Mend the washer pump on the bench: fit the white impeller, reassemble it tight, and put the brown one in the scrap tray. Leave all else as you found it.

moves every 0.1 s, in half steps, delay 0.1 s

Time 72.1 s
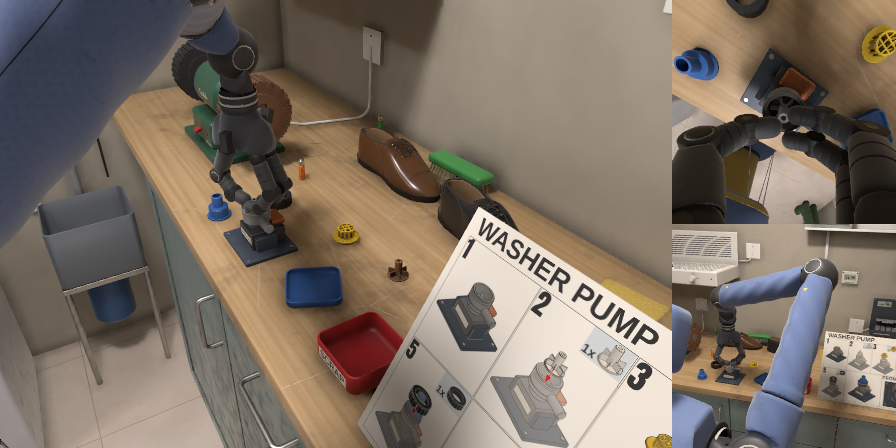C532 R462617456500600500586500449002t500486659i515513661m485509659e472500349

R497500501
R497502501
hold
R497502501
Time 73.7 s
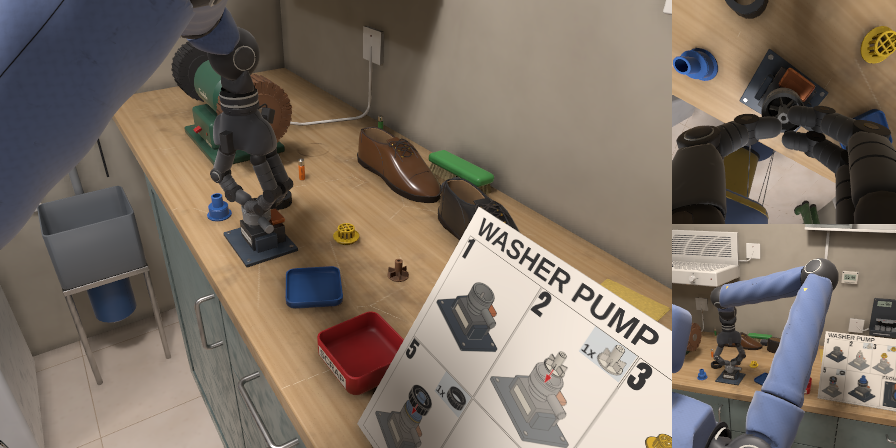C532 R462617455500600500586500449002t500486659i515513661m485509659e473501348

R497502501
hold
hold
hold
R497500501
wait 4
R496500498
R496500496
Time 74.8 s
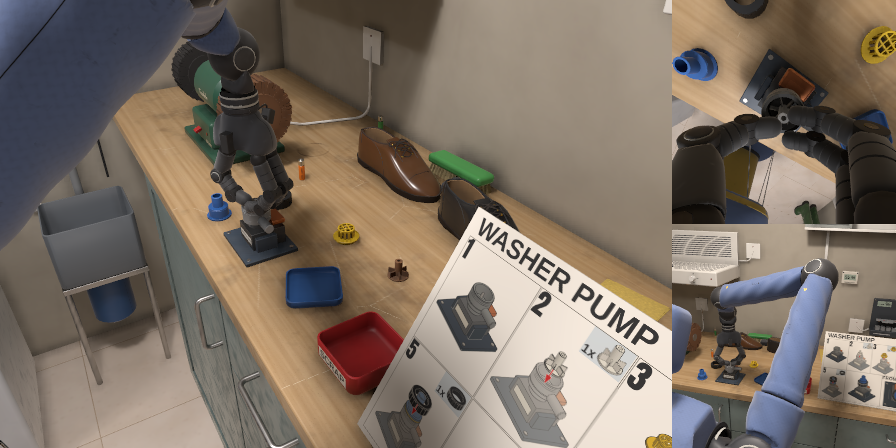C532 R462617455500600500586500449002t500486659i515513660m485509659e473501348

R495498497i500494497
R496496500
R496498503
R496500503
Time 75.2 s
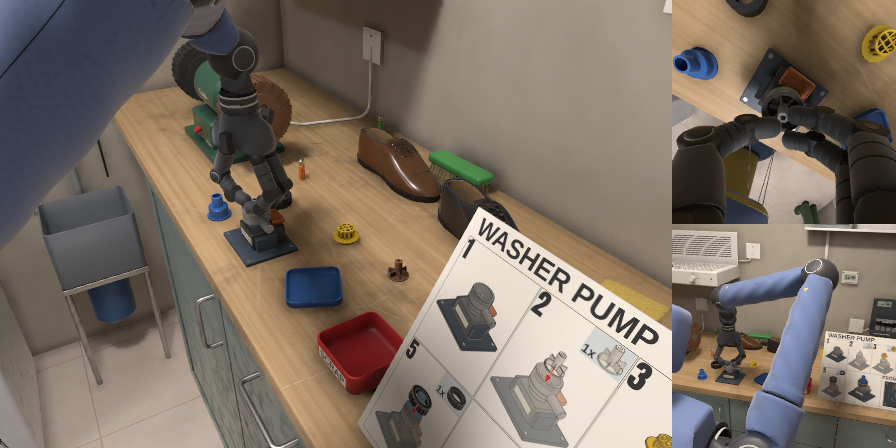C532 R462617455500600500586500449002t500486659i515512660m485509659e473501348

hold
R497502501
R496502500
R493498501
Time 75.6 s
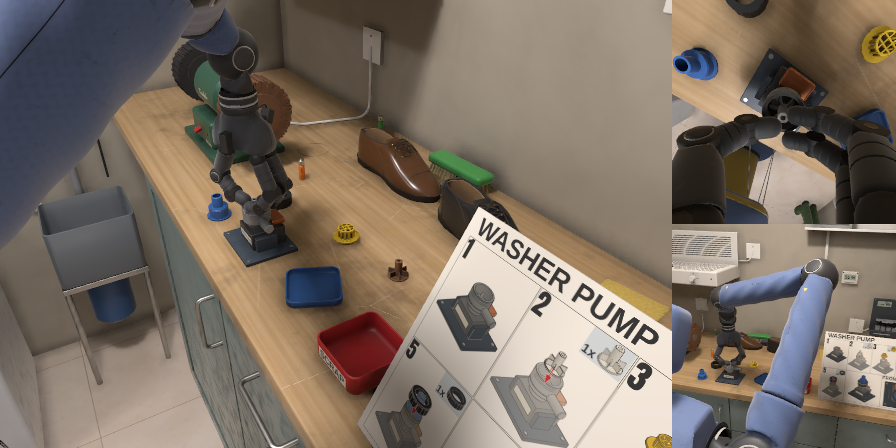C532 R462617455500600500586500449002t500486659i515512660m485509659e473501348

hold
R497498501
R497500501
hold
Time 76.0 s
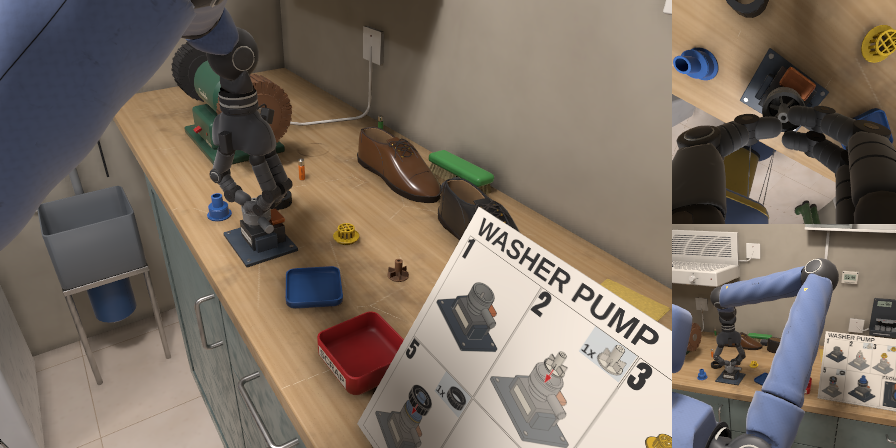C532 R462617455500600500586500449002t500486659i515513660m485509659e473501348

R497502501
hold
R495500502
R494498504
